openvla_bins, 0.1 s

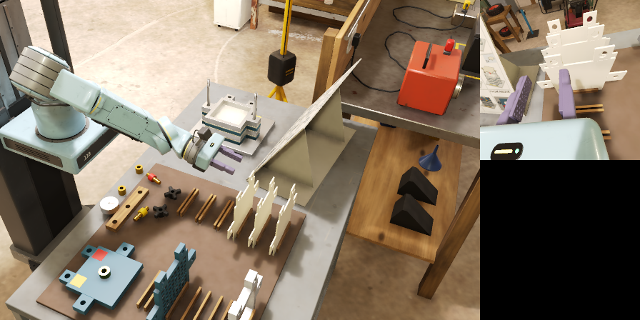R -24 22 1170, 89 44 -10, -37 59 -71, 42. Base. Camera 962, 4 -75 -66

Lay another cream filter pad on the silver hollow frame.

128 129 128 128 129 128 147 128 128 128
